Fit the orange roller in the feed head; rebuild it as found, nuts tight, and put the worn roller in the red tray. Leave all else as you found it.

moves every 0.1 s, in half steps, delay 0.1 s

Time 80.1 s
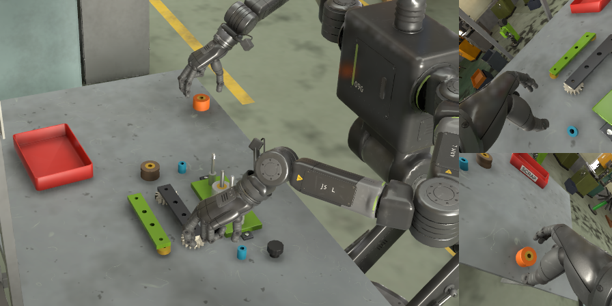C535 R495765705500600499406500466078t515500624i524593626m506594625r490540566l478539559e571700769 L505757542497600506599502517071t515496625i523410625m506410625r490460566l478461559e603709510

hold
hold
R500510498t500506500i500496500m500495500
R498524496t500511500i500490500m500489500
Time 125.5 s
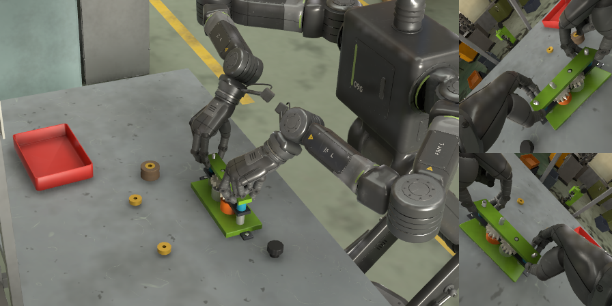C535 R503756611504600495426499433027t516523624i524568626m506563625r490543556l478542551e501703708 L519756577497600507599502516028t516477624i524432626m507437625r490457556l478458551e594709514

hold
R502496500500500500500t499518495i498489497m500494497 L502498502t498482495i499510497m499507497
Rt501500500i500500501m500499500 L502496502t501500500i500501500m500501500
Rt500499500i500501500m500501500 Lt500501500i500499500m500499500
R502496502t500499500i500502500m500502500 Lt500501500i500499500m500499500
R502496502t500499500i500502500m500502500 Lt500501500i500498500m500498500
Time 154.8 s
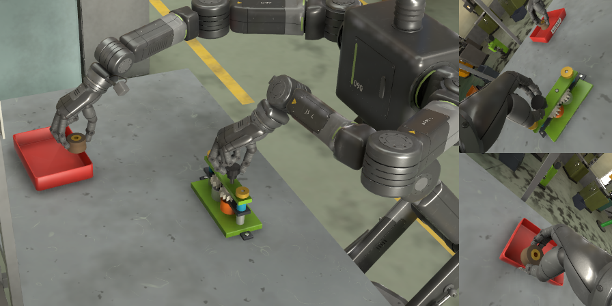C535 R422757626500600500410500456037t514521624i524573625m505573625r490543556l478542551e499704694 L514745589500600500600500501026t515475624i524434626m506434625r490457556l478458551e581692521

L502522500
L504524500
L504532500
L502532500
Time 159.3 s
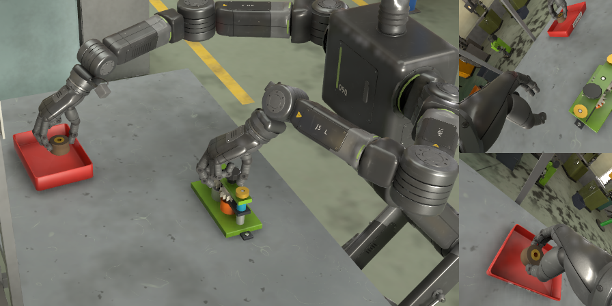C535 R411758623500600500410500457037t514521624i523573625m506573625r490543556l478542551e489705690 L508734561501600500600499500044t515483624i523423625m507424625r490460566l479461559e591688506

hold
hold
hold
hold
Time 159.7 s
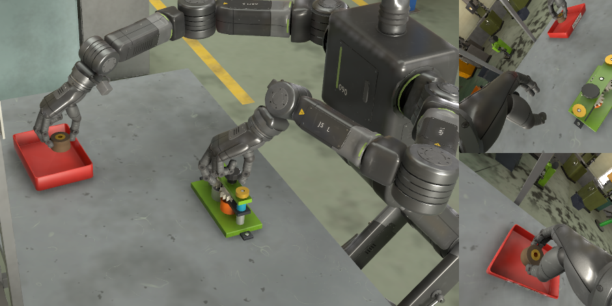C535 R413756624499600500410499457037t514521624i523573625m506573625r490543556l478542551e489704692 L511733562499600500600501500044t515483624i523423625m507424625r490460566l479461559e592688506

hold
hold
hold
Rt505541484i498478494m500479493
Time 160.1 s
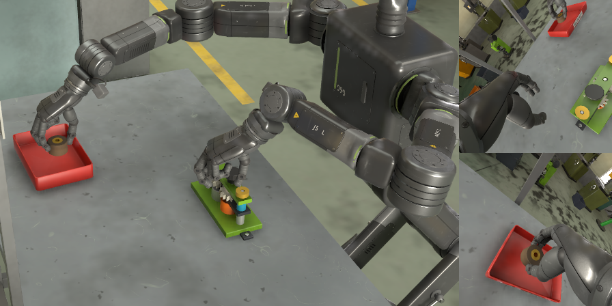C535 R412758623500600500410500457037t514521624i523573625m506573625r490543556l478542551e489705691 L509734561500600500600500500044t515483624i523423625m507424625r490460566l479461559e591688506

hold
R500504500
R502520500
R502536500
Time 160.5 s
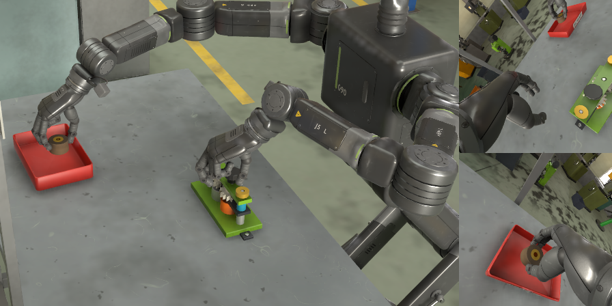C535 R412757623500600500410500457037t514521624i524573625m506573626r490543556l478542551e489705691 L509733561500600500600500500044t515483624i523423625m507424625r490460566l479461559e591688506

R504548500
R504546500
R502540502
R500524502
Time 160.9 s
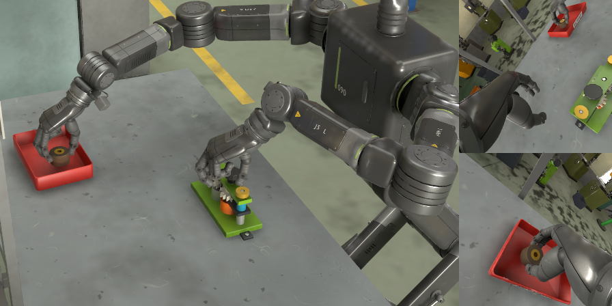C535 R412767623500600500410500457037t514521624i525573625m506573626r490543556l478542551e489709690 L509734561500600500600500500044t515483624i523423625m507424625r490460566l479461559e591688506

R502510502
hold
hold
hold
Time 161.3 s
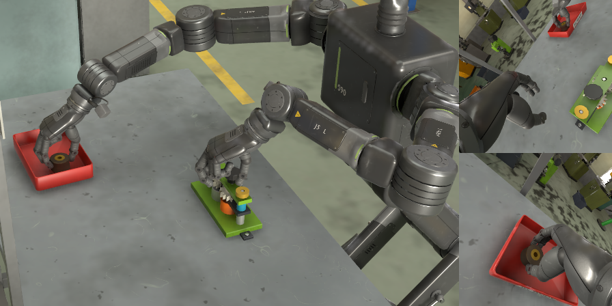C535 R412771623500600500410500457037t514521624i525573625m506573626r490543556l478542551e489711689 L509734561500600500600500500044t515483624i523423625m507424625r490460566l479461559e591688506

Rt506540484
hold
R502498502
hold
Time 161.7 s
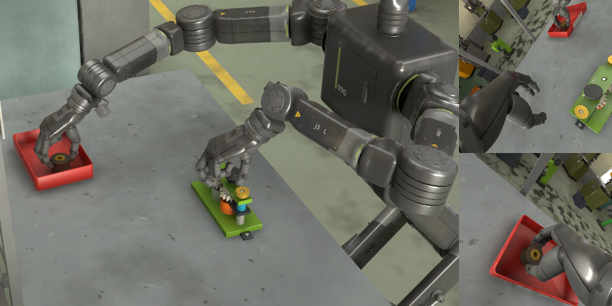C535 R412771623500600500410500457037t516521624i525573625m506573626r490543556l478542551e490711689 L509734561500600500600500500044t515483624i523423625m507424625r490460566l479461559e591688506

hold
Rt503528492i497485497m500486496
R502496500t500507499i499496499m500497499
Rt500499500i500501500m500501500
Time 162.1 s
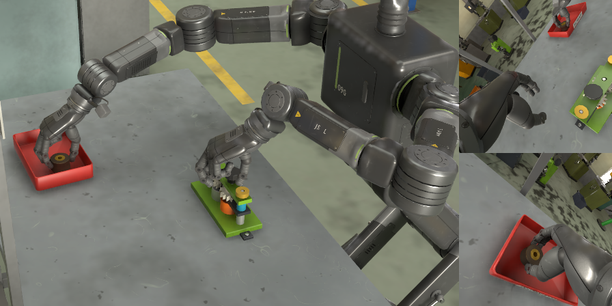C535 R412771624500600500410500457038t516521624i524573626m506573626r490543556l478542551e490711689 L509734561500600500600500500044t515483624i523423625m507424625r490460566l479461559e591688506

Rt499499500m500501500
R502496502t500499500i500501500m500502500
R502490502t500498500i500502500m500502500
R502472502t500493500i500507500m500506500r500499502l500499501
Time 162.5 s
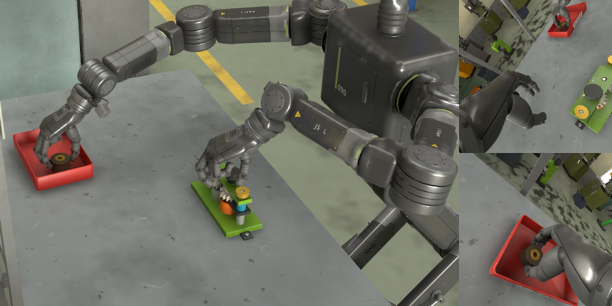C535 R412770624500600500410500457043t516518624i525576626m506576626r490543556l478542551e489711689 L509734561500600500600500500044t515483624i523423625m507424625r490460566l479461559e591688506

R502448500t499491500i500510500m500509500r500500504l501497503
R502424500t499494500i499507500m500506500r500499504l501498506e496462504
R502408502i499502500m500502499r500497504l501498505e496454504
R502400502r500498504l500500502e498454502
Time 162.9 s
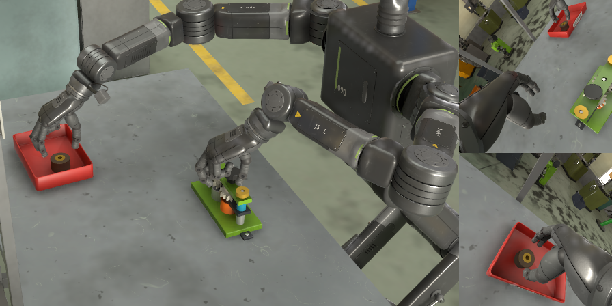C535 R412759623499600500410500457059t515510624i524585626m506584626r490542560l479540555e489707691 L509734561500600500600500500044t515483624i523423625m507424625r490460566l479461559e591688506

R502404500i500499500r500499504l500500502e500458498
R502422500
R502444500r500500502
R502468500t500501500r500500502l501500502
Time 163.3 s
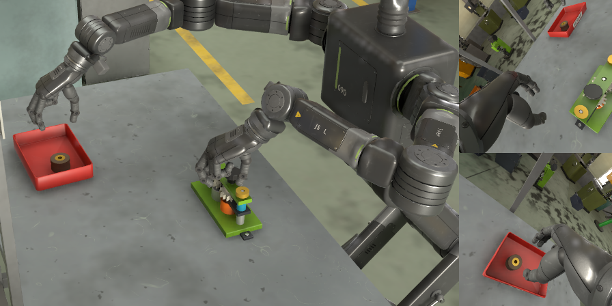C535 R412742624500600500410500457059t515510624i524584626m506583625r490540564l478539558e489698691 L509734561500600500600500500044t515483624i523423625m507424625r490460566l479461559e591688506

hold
hold
hold
hold
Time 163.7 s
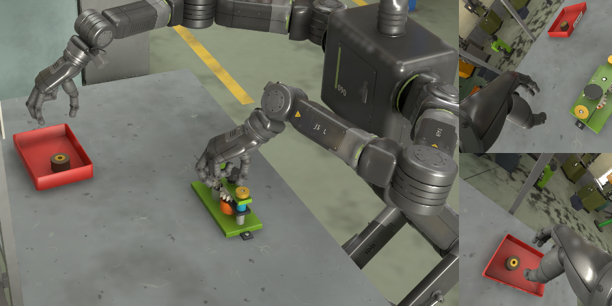C535 R412739623500600500410500457058t515510624i524584626m506583625r490540566l479539559e489697691 L509734561500600500600500500044t515483624i523423625m507424625r490460566l479461559e591688506

hold
hold
hold
hold
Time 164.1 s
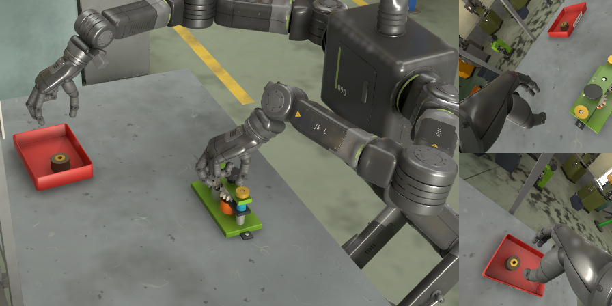C535 R412739623500600500410500457058t515510624i524584626m506583625r490540566l479539559e489697691 L509734561500600500600500500044t515483624i523423625m507424625r490460566l479461559e591688506

hold
hold
hold
hold
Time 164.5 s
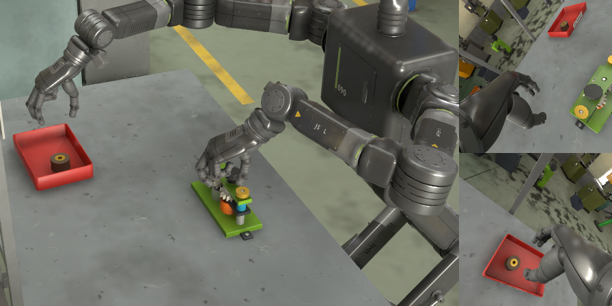C535 R412739623500600500410500457058t515510624i524584626m506583625r490540566l479539559e489697691 L509734561500600500600500500044t515483624i523423625m507424625r490460566l479461559e591688506

done
